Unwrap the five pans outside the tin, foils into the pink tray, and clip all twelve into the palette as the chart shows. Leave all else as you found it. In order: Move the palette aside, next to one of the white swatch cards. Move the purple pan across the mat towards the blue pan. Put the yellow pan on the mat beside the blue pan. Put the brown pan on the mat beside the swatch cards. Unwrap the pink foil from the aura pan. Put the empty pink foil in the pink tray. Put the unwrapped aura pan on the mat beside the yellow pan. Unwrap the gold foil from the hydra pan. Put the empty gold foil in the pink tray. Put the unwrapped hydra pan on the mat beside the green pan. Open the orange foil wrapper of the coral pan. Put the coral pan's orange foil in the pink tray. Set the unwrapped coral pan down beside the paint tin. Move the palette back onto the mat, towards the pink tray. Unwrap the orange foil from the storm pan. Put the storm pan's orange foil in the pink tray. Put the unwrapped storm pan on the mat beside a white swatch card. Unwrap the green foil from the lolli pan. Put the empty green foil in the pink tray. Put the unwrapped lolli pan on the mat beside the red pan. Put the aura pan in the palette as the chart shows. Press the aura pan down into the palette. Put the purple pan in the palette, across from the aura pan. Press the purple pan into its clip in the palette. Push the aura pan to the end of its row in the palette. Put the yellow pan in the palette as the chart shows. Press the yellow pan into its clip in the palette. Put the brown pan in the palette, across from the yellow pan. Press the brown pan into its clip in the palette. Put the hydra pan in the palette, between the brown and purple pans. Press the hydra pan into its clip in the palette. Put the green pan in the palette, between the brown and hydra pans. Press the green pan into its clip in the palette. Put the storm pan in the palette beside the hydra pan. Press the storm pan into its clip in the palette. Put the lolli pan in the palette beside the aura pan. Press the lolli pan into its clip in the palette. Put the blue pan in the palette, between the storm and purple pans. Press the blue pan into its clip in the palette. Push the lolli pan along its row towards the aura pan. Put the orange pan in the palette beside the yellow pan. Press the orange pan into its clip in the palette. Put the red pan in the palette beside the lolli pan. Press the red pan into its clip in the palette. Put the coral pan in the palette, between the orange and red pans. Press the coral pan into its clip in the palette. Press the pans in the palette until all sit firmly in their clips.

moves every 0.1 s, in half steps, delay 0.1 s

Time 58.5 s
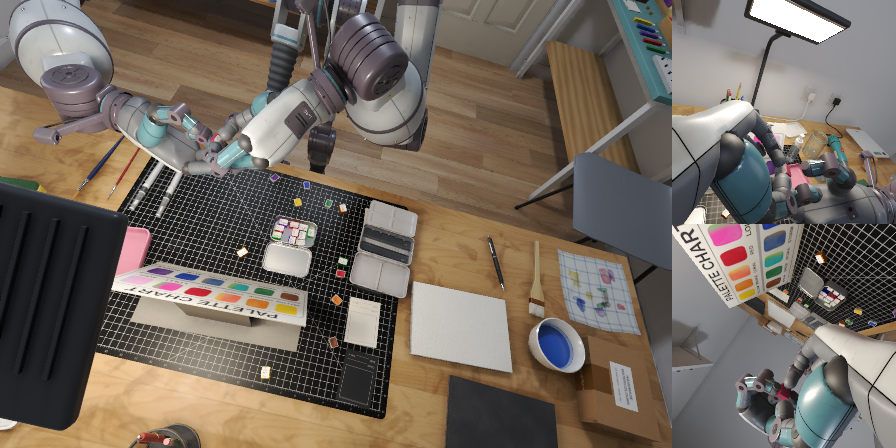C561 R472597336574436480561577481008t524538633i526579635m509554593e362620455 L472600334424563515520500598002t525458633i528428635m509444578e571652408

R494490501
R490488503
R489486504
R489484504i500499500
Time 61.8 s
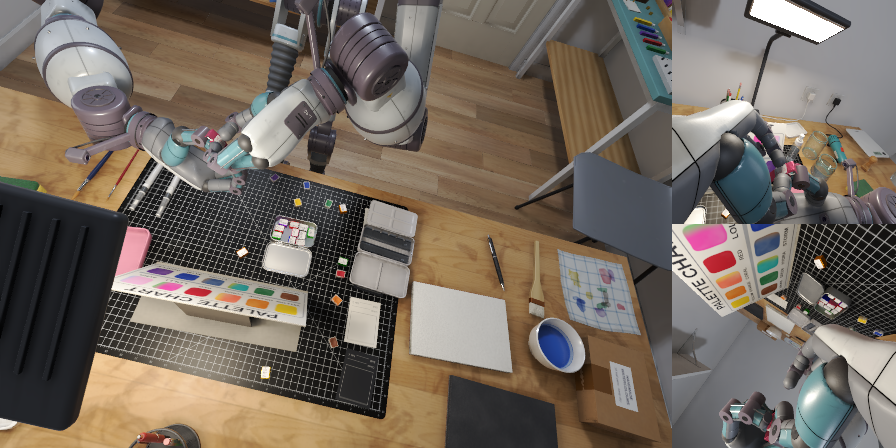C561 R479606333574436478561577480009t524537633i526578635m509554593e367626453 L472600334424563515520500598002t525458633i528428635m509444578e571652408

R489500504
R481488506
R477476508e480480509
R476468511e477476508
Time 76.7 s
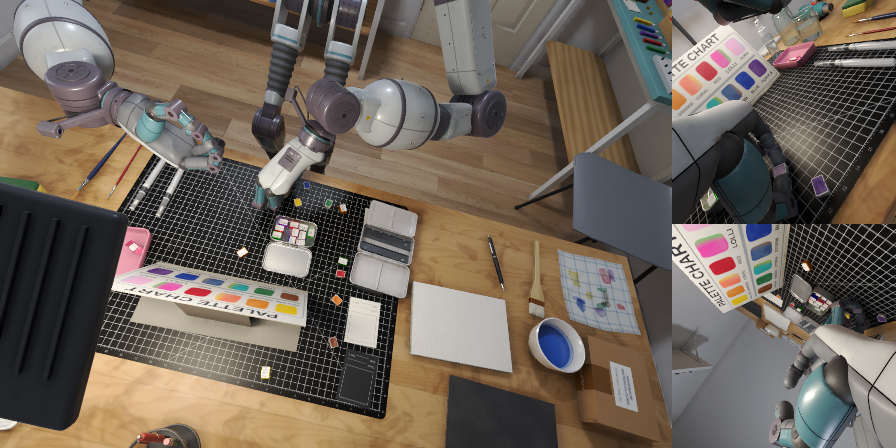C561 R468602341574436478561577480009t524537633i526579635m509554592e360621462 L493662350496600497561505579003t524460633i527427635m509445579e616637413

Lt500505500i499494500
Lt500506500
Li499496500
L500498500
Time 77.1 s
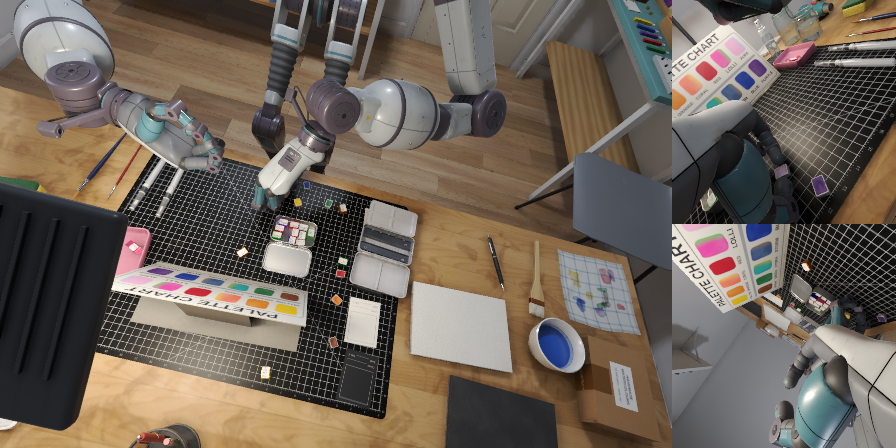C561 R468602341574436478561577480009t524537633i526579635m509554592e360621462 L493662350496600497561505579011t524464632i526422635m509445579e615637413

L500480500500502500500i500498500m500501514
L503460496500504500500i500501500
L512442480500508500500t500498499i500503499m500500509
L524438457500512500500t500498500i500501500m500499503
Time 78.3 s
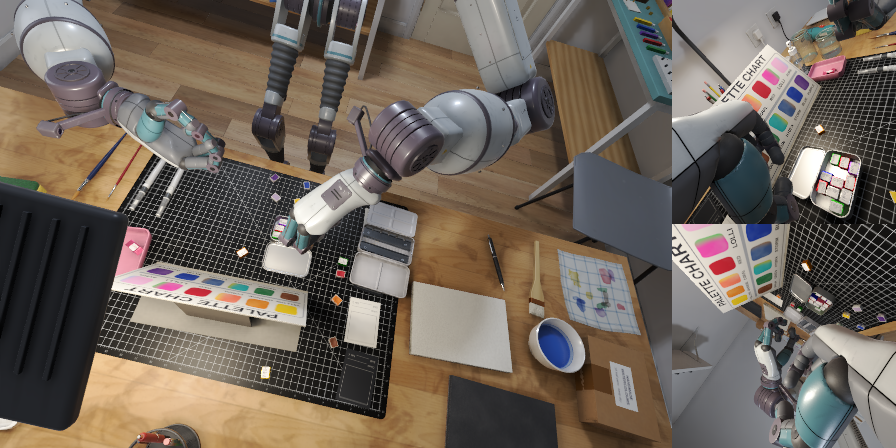C561 R468602341574436478561577480009t524537633i526579635m509554592e360621462 L512637316496600498580504560009t524463633i526421636m509445593e626615395

L555458406500520500500
L555460406500518500500
L552462403500518500500
L542468399498518501500
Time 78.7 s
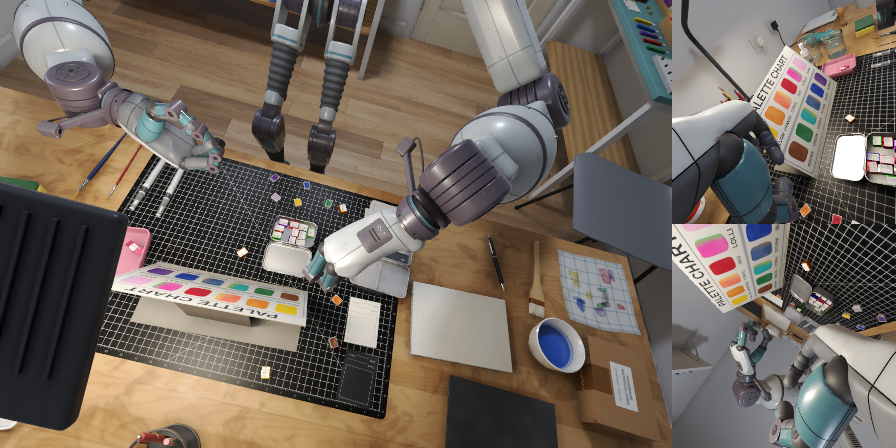C561 R468602341574436478561577480009t524537633i526579635m509554592e360621462 L523629296496600499587504548009t524463633i526421636m509445593e626607386

L525488392498518501500
L505510390500520500500
L486526391499520498500
L468534401499520498500
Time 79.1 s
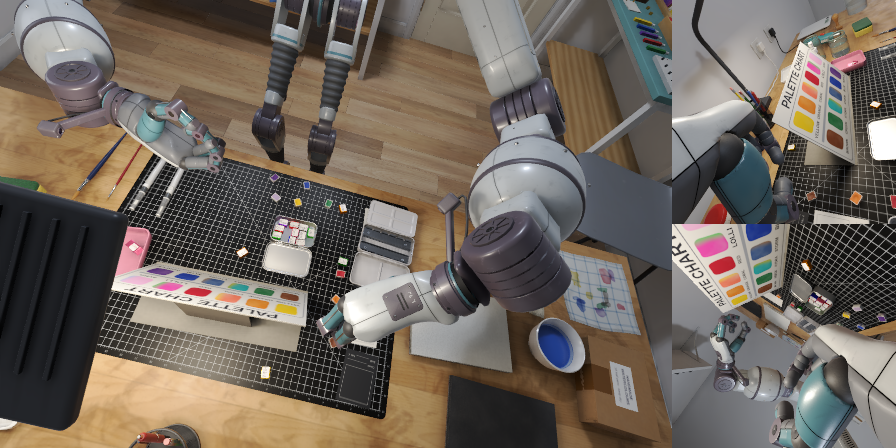C561 R469602341574436478561577480009t524537633i526579635m509554592e360621462 L527628274495600500594505535009t524463633i526421636m509445593e615602375

L441546430499520498500
L418554459497518499500
L403560478496518497500
L403558485496518497500e416500471
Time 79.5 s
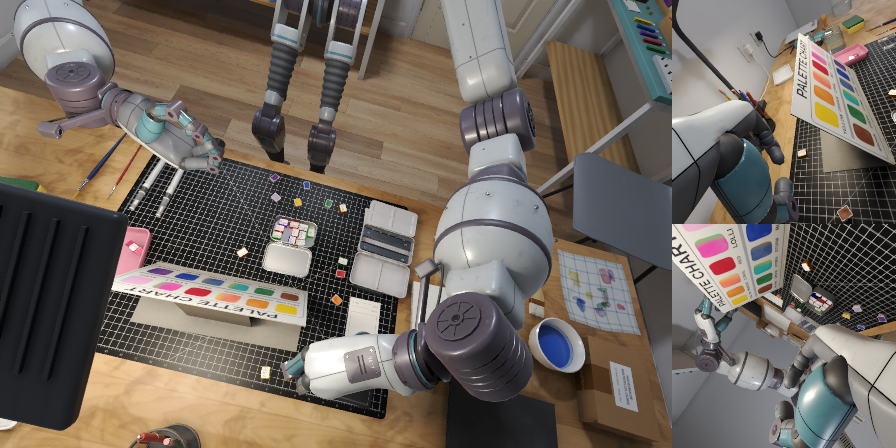C561 R468602341574436478561577480009t524537633i526579635m509554592e360621462 L515637261494600501598505521009t524463633i526421636m509445593e595601362

L412552489496516497500
L426544490497512499500
L444532494497508499500
L461522496500506500500
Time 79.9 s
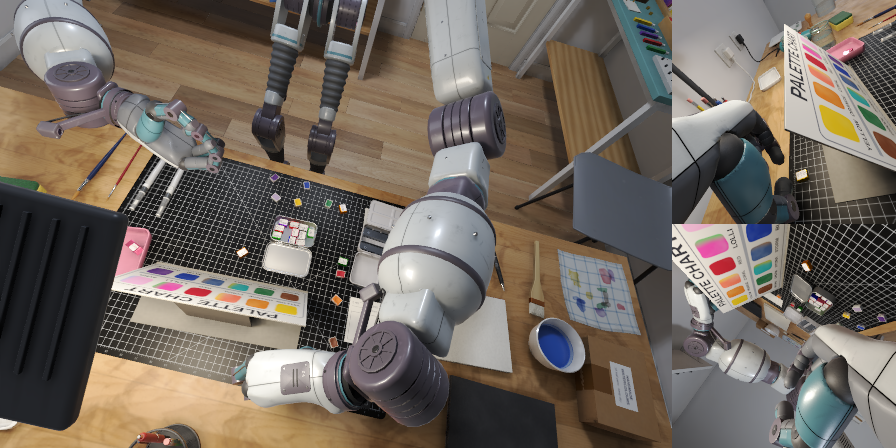C561 R468602341574436478561577480009t524537633i526579635m509554593e360621462 L498647258495600500599505511009t524463633i526421636m509445593e578600357

L480510497500504500500
hold
hold
hold
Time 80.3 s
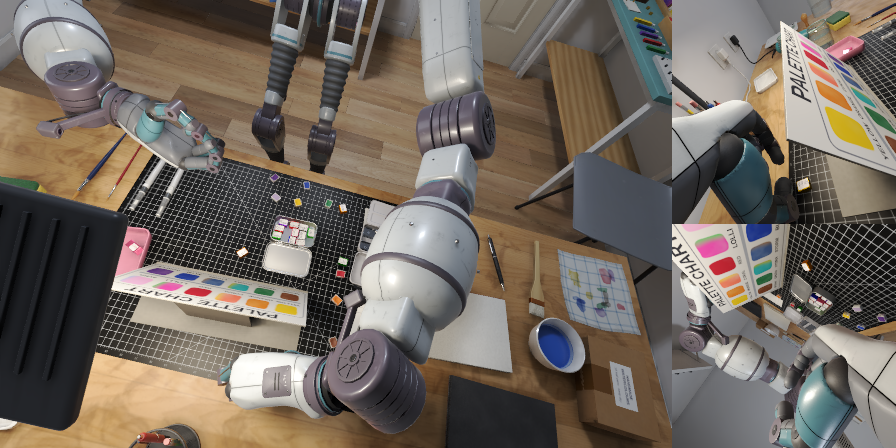C561 R468602341574436478561577480009t524537633i526579635m509554592e360621462 L494649258495600500600505508009t524463633i526421636m509445593e572600356

L500518504499504498500
L500536509499508498500
L499552510499510498500
L499552507499508498500
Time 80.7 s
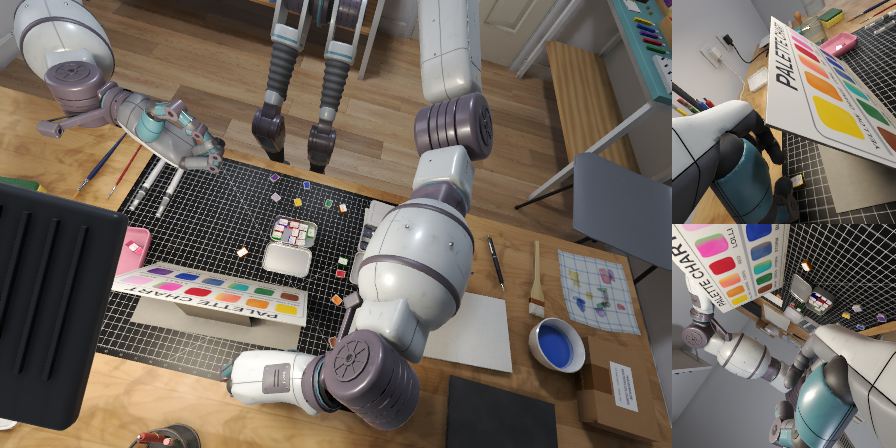C561 R468602341574436478561577480009t524537633i526579635m509554592e360620462 L494654259496600500600504505009t524463633i526421636m509445593e571601356

L500546504
L501534502
L500518500
L500506500
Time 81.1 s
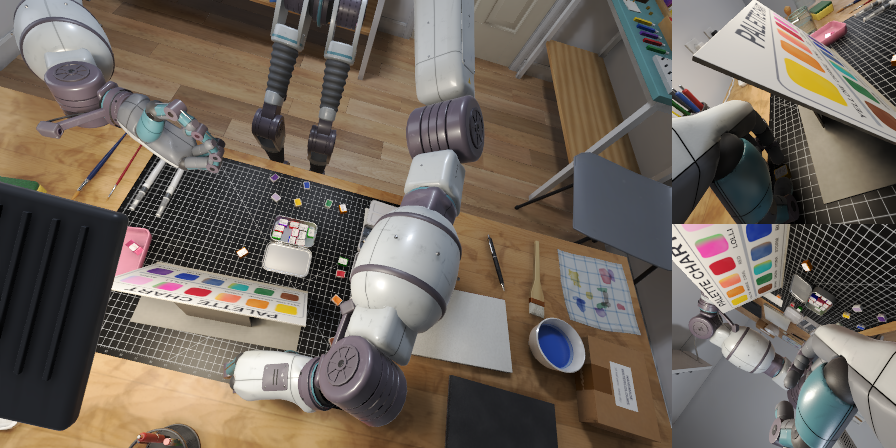C561 R468602341574436478561577480009t524537633i526579635m509554592e360620462 L494662260497600500600503502009t524463633i526421636m509445593e569603357

hold
hold
L500484500
L500466500
L501448497
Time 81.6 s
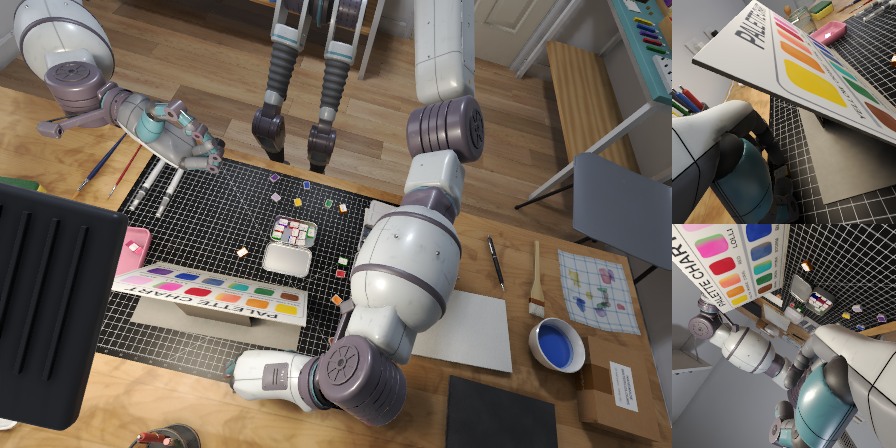C561 R468602341574436478561577480009t524537633i526579635m509554592e360621462 L494660260497600499600503502009t524463633i526421636m509445593e569604357

L501446497501500502500
L501454493
L498468492
L498482492
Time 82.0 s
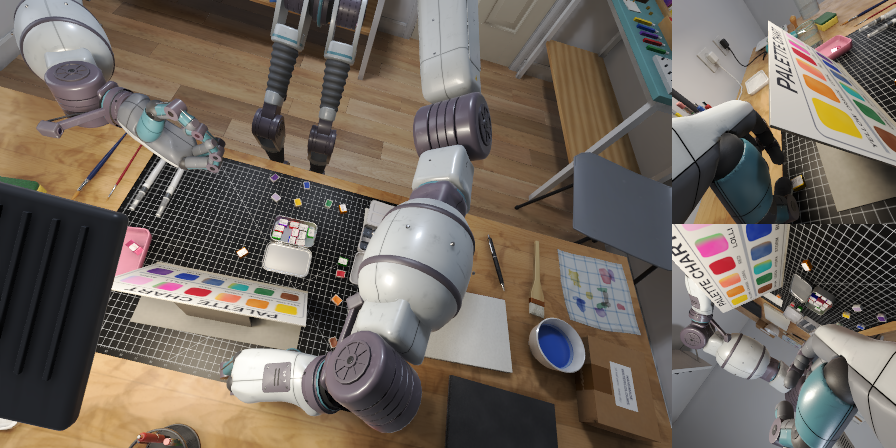C561 R468602341574436478561577480009t524537633i526579635m509554592e360621462 L494651259496600500600504502009t524463633i526421636m509445593e571601356

hold
hold
hold
L500516504502500499500e503500501
L499534507502502499500
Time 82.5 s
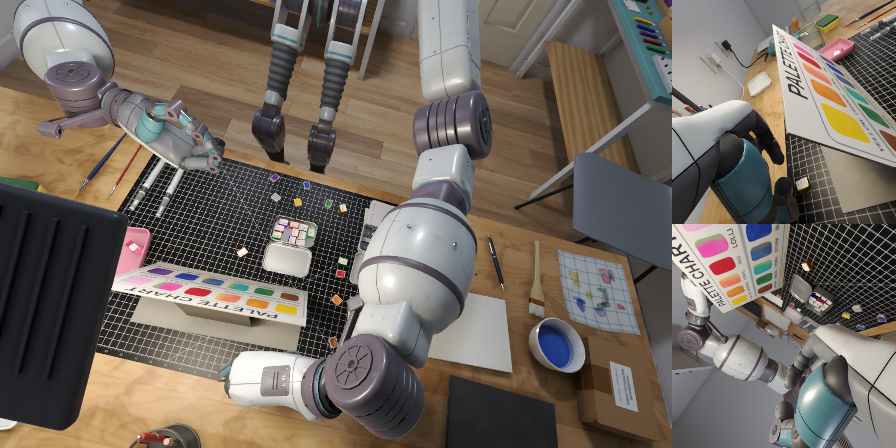C561 R468602341574436478561577480009t524537633i526579635m509554592e360621462 L494649258496600500600504502009t524463633i526421636m509445593e570599355

L502550508
L501554506
L500546504
L499532503
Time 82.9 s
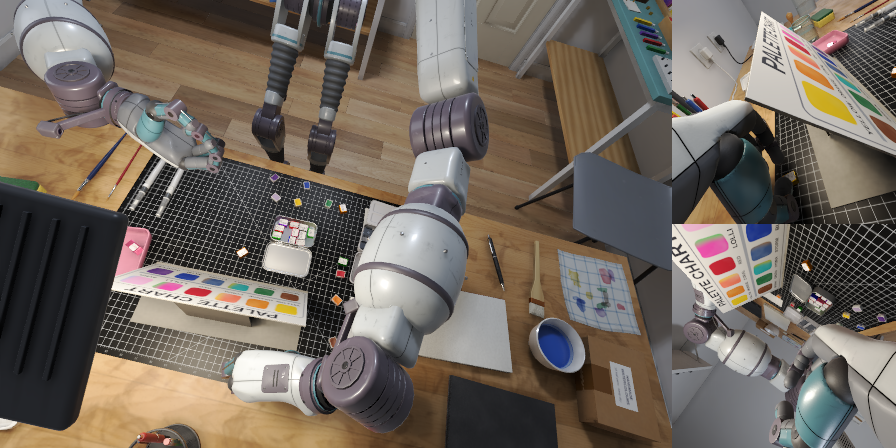C561 R468602341574436478561577480009t524537633i526579635m509554592e360621462 L494658260496600501600504501009t524463633i526421636m509445593e569602356

L500516500
L500506500
hold
hold
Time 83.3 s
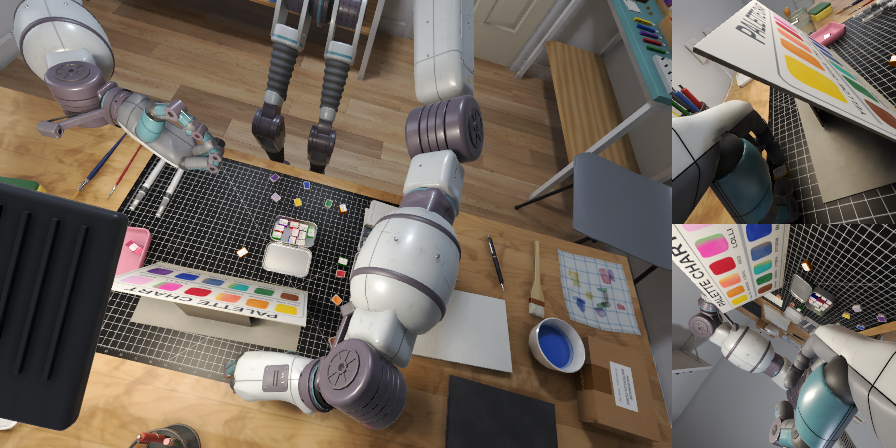C561 R468602341574436478561577480009t524537633i526579635m509554592e360620462 L494662260496600501600504501009t524463633i526421636m509445593e568603357

Lt500498500i500502500
Lt500495500i501505500
Li501505500
Li501506500
Lt500497500i500505500
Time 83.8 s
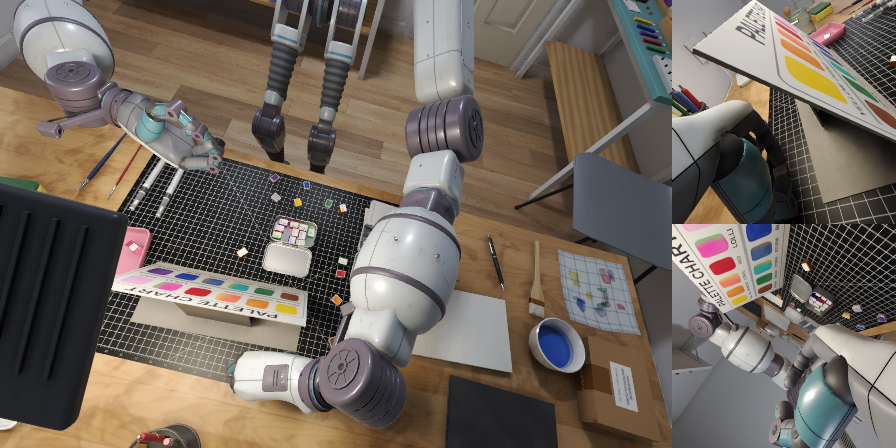C561 R468602341574436478561577480009t524537633i526579635m509554592e360621462 L494662260496600501600504501003t524459633i527425636m509445593e568603357

Lt500499498i500503498m500500499
Lt501495496i501505496m500501496
Lt501492495i502508495
L500498500m500500496
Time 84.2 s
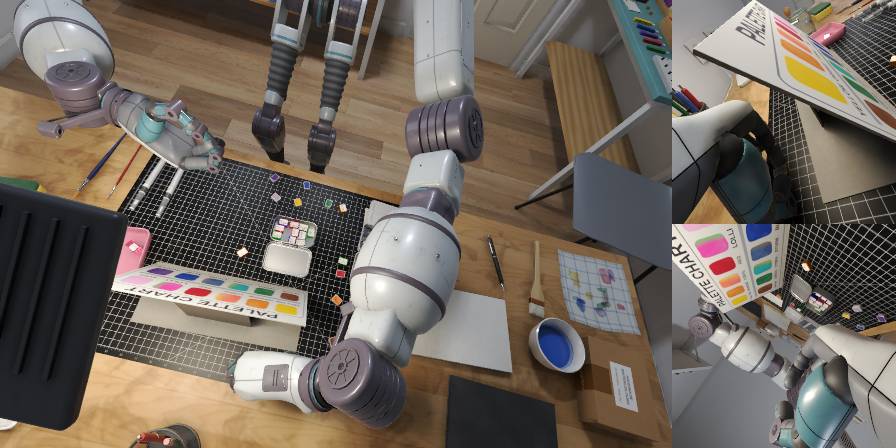C561 R468602341574436478561577480009t524537633i526579635m509554592e360621462 L494662260496600501600504501001t524458632i527427635m509446591e568603357

L500480500502498499500t501491497i501509496m500500496
L503458501504494500500m500500496
L516438505507488501500m500500496
L536432512513482502500m500500496
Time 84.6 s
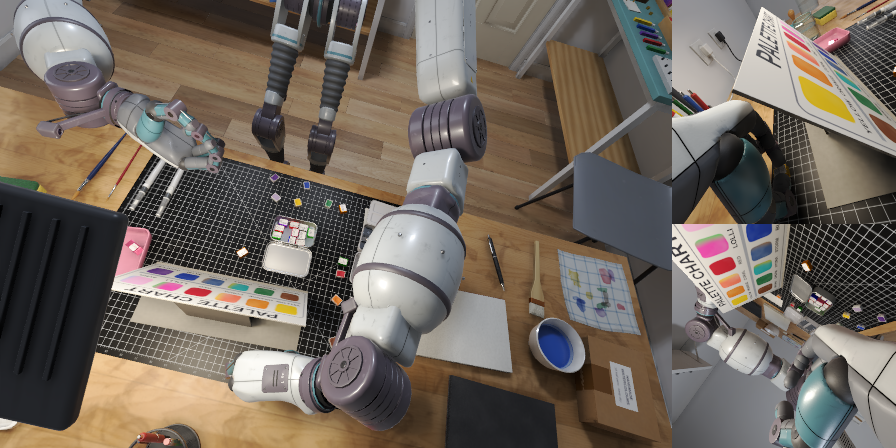C561 R468602341574436478561577480009t524537633i526579635m509554592e360621462 L494657260497600502600503504001t524458632i527427635m509446586e569602356

L564434522516474505500
L584440529519470505500m500500496e596502525
L596444534522470506500
L595440535522470506500
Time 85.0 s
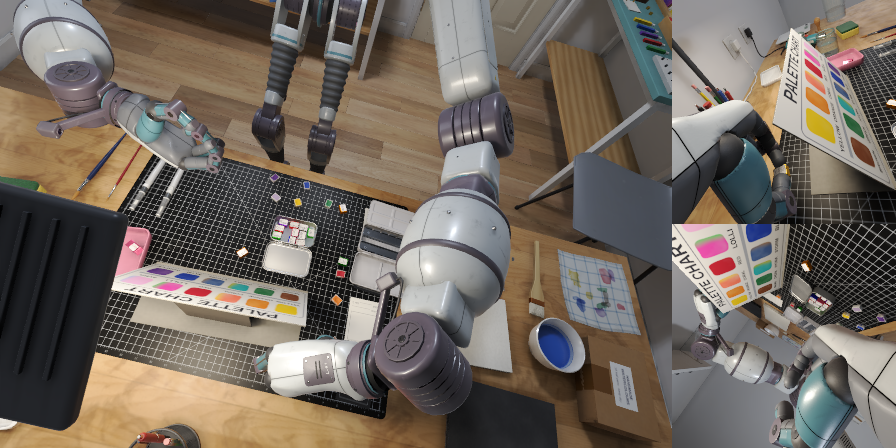C561 R468602341574436478561577480009t524537633i526579635m509554592e360620462 L508643265493599512597504523001t524458632i527427635m509446581e584602360

L592446538523468505500m500498498
L584448545523468505500
L556456565523468508500
L520464585520468512500
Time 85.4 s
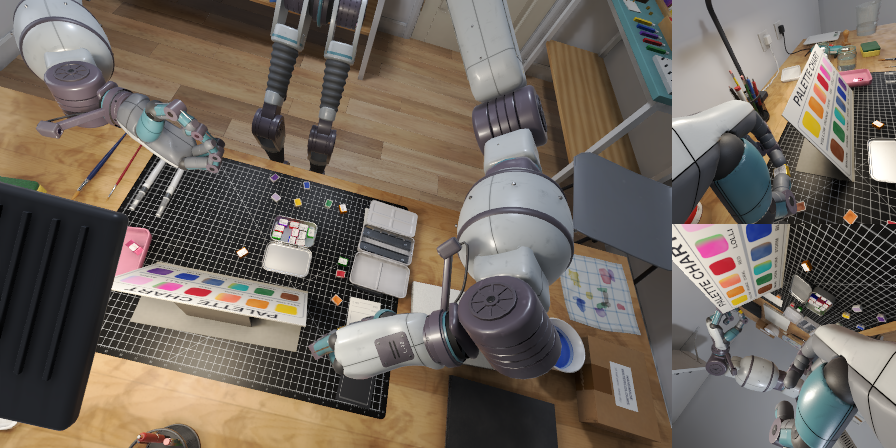C561 R468602341574436478560577480009t524537633i526579635m509554593e360620462 L525632274485596525589502545002t524458632i527427635m509444579e603602368

L476466589518468515500
L444462581516468516500e545524548
L427458575516470516500
L425458571515470519500
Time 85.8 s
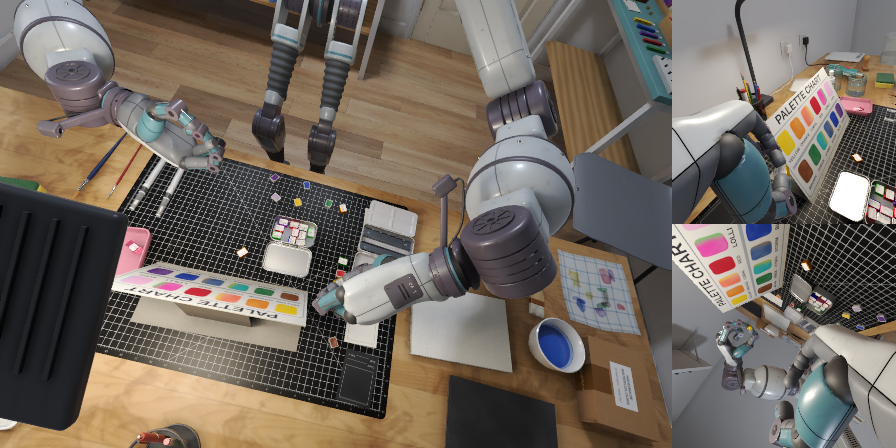C561 R468602341574436478561577480009t524537633i526579635m509554593e360620462 L519624292470591530576504565002t524458632i527427635m509444578e617608380

L425458571513470520500
L425458571513470520500
L423456572514470517500
L423458572514470517500
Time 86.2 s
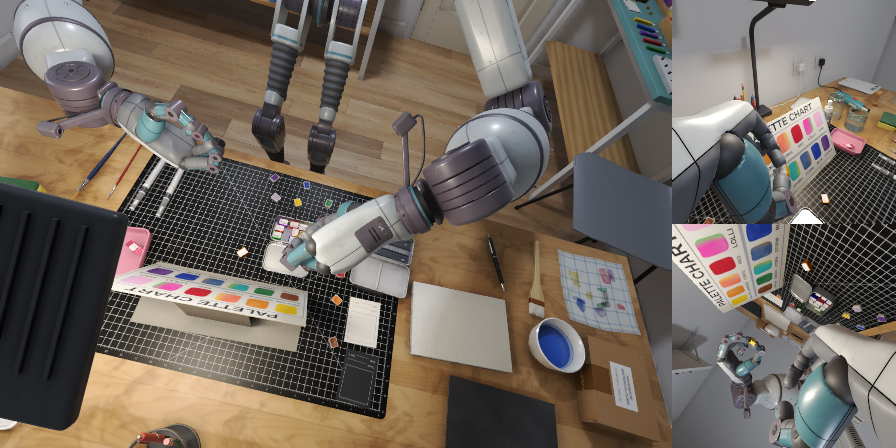C561 R468602341574436478561577480009t524537633i526579635m509554593e360621462 L503615307452583530560506580002t524458632i527427635m509444578e620612386

L423458572512470518500
L424460574512470518500
L424458574512470518500
L426460573514470517500
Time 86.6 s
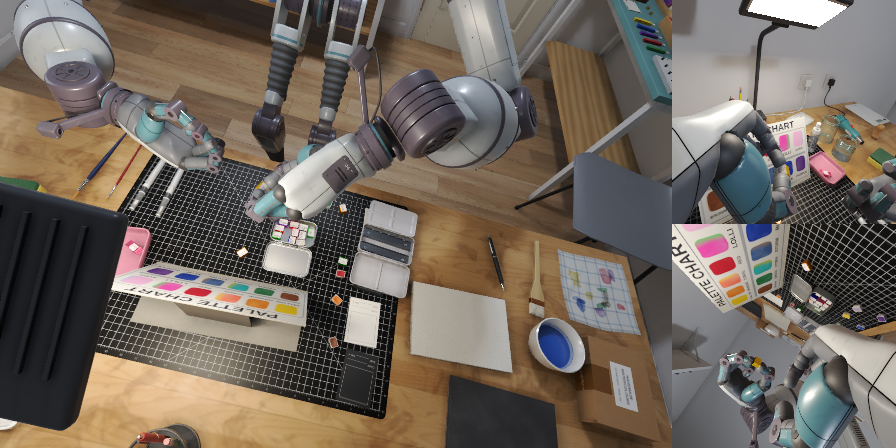C561 R468602341574436478561577480009t524537633i526579635m509554593e360621462 L487605322437573524540504592002t524458632i527427635m509444578e618619390

L433466565513474516500
L442474552509478513500
L456492531505486509500
L468510516
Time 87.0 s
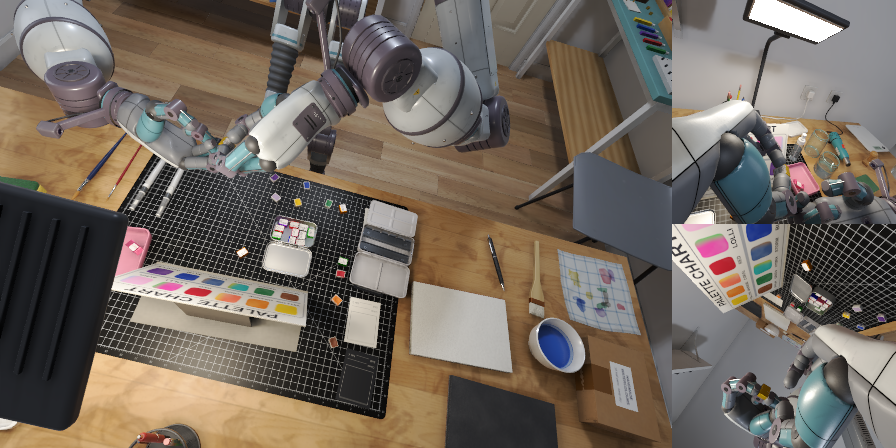C561 R468602341574436478561577480009t524537633i526579635m509554593e360621462 L474598333426565517522500597002t524458632i527427635m509444578e609627392

L482512505
hold
L500500500
hold
R501500497
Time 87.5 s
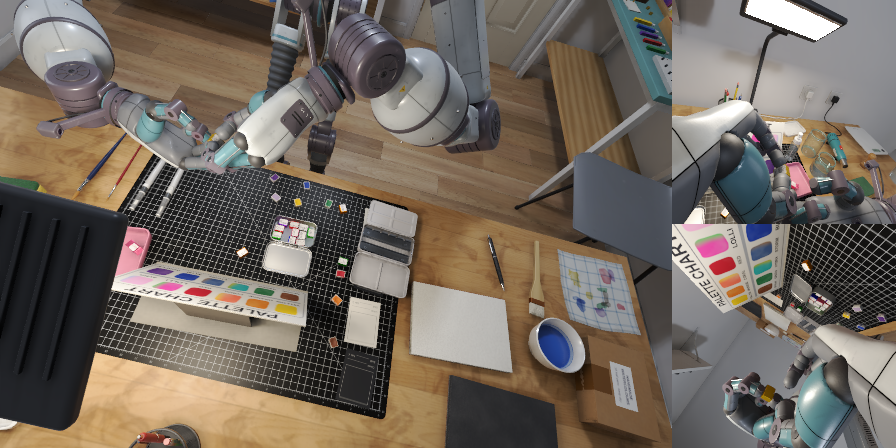C561 R468602341574436478561577480009t524537633i526579635m509554593e360621462 L470600335425564517522500598002t524458632i527427635m509444578e605630393

R502494487499498498500
R506488478
R508486477
R511488483500498500500
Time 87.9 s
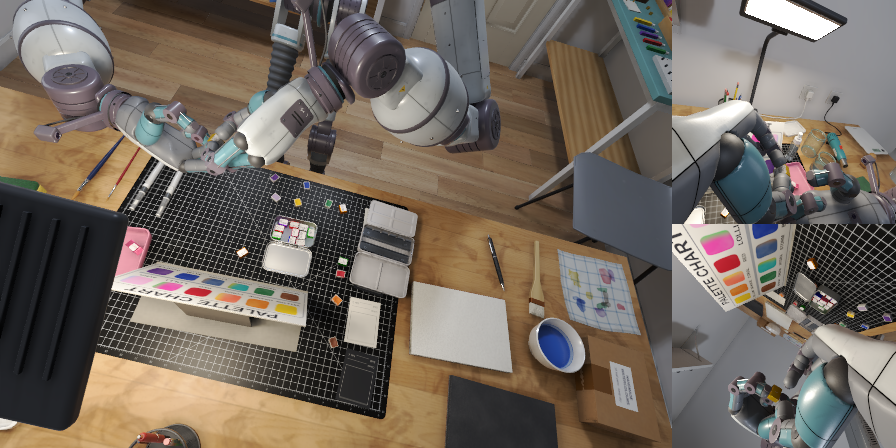C561 R469600338574436479561576480009t524537633i526579635m509554593e361621460 L470600335425564517522500598002t524458632i527427635m509444578e605630393

R507492492
hold
hold
hold
R502498499
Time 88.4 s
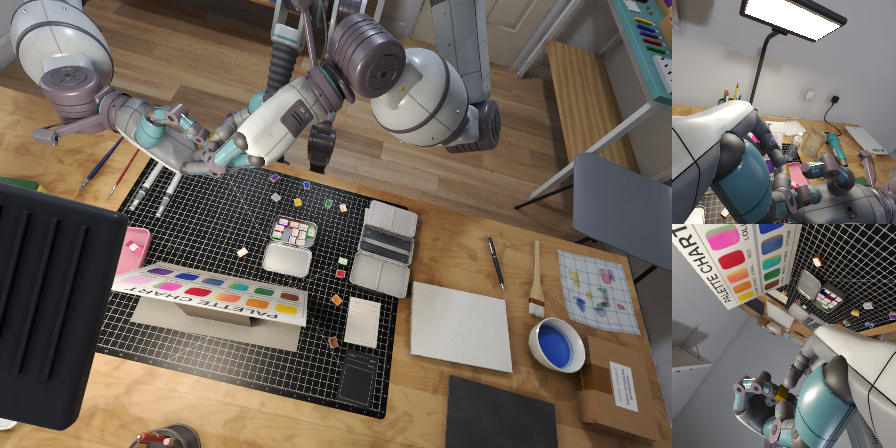C561 R470599337574436480562576481009t524537633i526579635m509554593e362621457 L470600335425564517522500598002t524458632i527427635m509444578e605630393

hold
R504496498
R504496498
R504496498
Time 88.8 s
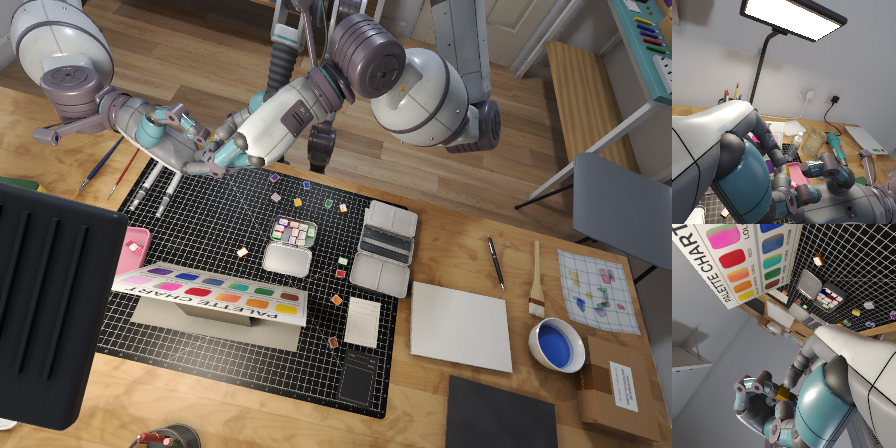C561 R471598336574436480562576481009t524537633i526579635m509554593e362621456 L471600335425564517522500598002t524458632i527427635m509444578e605630393

R504498500
R504498500
R500500500
hold
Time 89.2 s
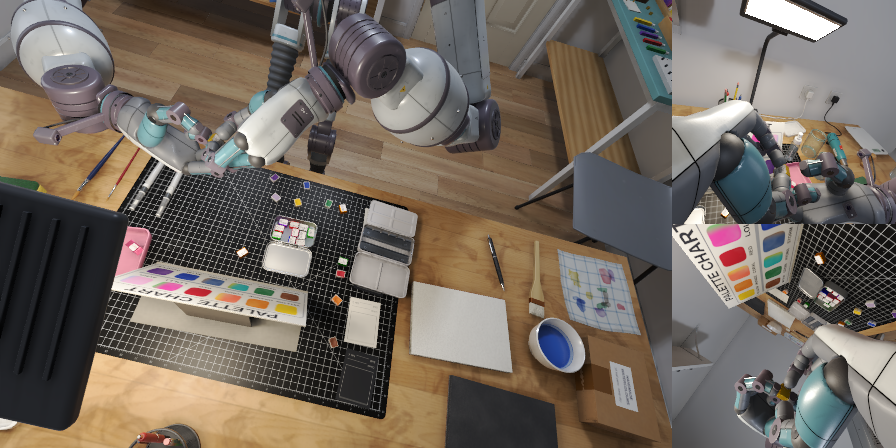C561 R471598336574436480561577481009t524537633i526579635m509554593e362621456 L471600335425564517522500598002t524458632i527427635m509444578e605630393

Ri500500501
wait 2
R500500500
hold
Ri499500500
R500496500
R496492502
R493488504
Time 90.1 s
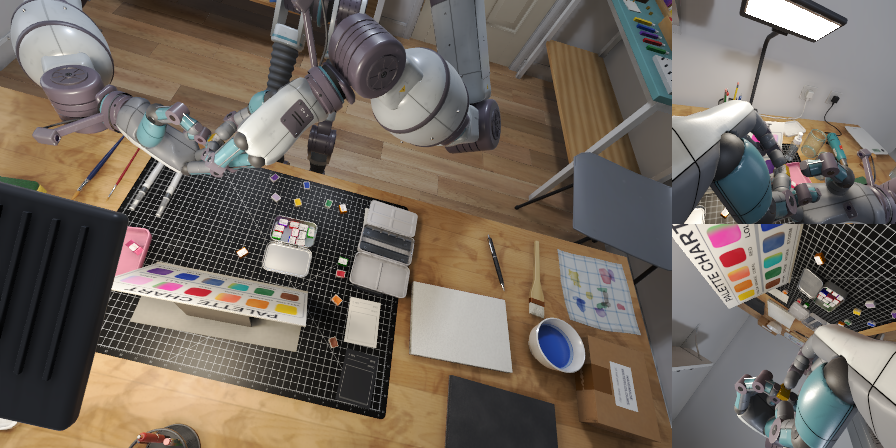C561 R471598336574436480561576481009t524537633i526579635m509554593e362621456 L471600335425564517522500598002t524458632i527427635m509444578e605630393

R490486503
R489486504
R489484504
R490486503
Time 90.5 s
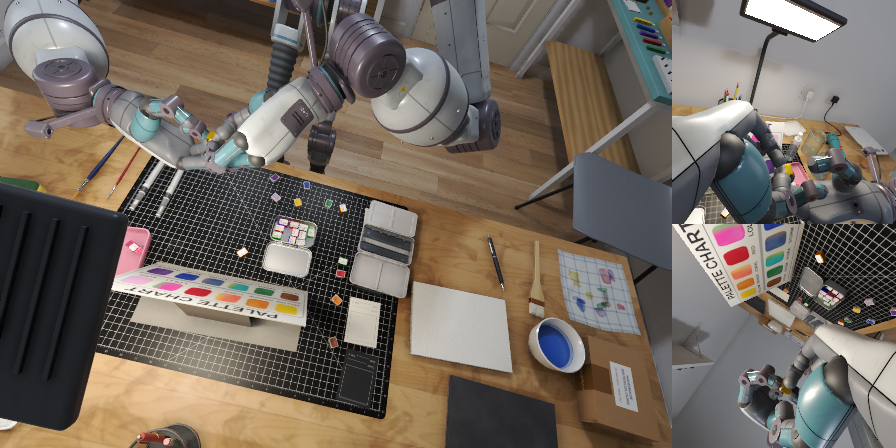C561 R469595337574436480561577481009t524537633i526579635m509554593e360619457 L471600335425564517522500598002t524458632i527427635m509444578e605630393

R494486501
R496492500
R496502502
R502518499
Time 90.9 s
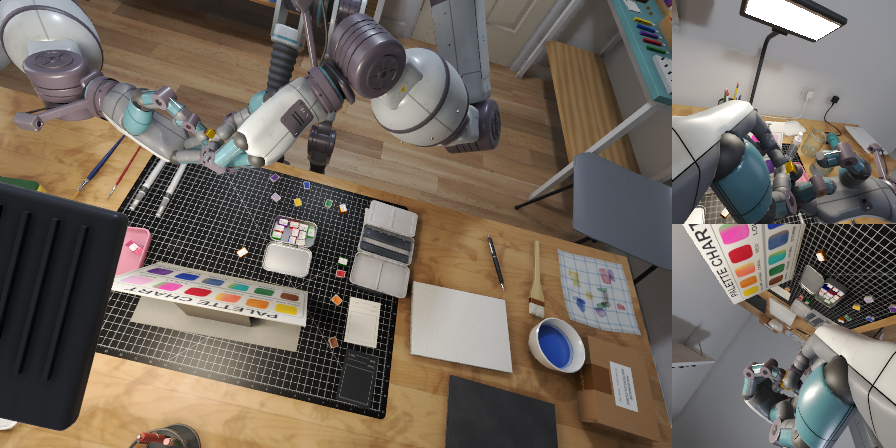C561 R468593337574436480561577481009t524537633i526579635m509554593e359618457 L471600335425564517522500598002t524458632i527427635m509444578e605630393

R513530495
R525536491
R531538490
R527534492
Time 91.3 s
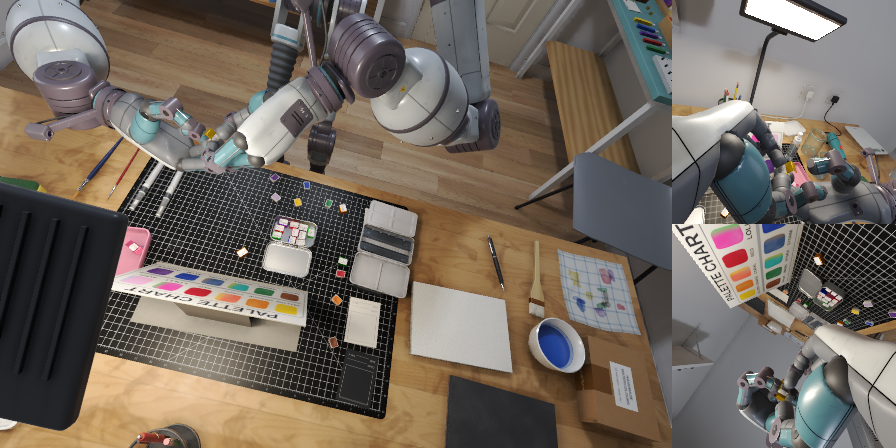C561 R470598336574436480562576481009t524537633i526579635m509554593e362621457 L470600335425564517522500598002t524458632i527427635m509444578e605630393

R516518496
hold
R500500500
hold
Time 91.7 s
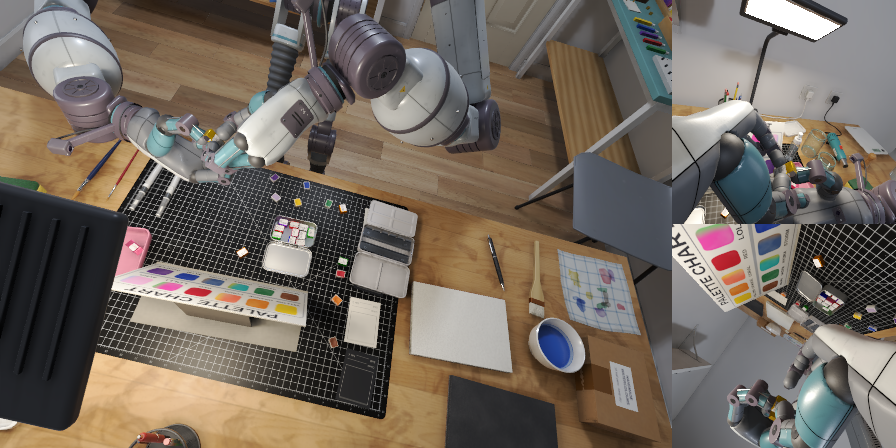C561 R474602335574435480562576481009t524537633i526579635m509554593e365624455 L471600335425564517522500598002t524458632i527427635m509444578e605630393

R502500499
R503496496501504502500
R503494496
R503494496
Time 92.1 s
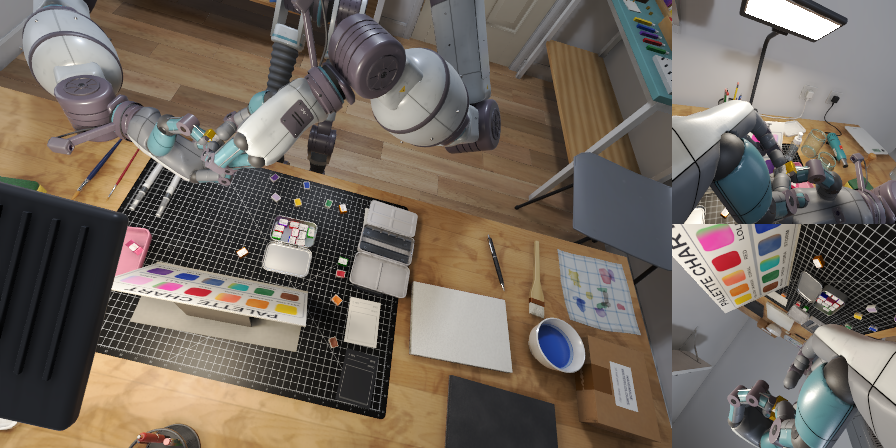C561 R474602335574436478561577480009t524537633i526579635m509554593e365624455 L471600335425564517522500598002t524458632i527427635m509444578e605630393

hold
R502500499
R504502498
R508506498
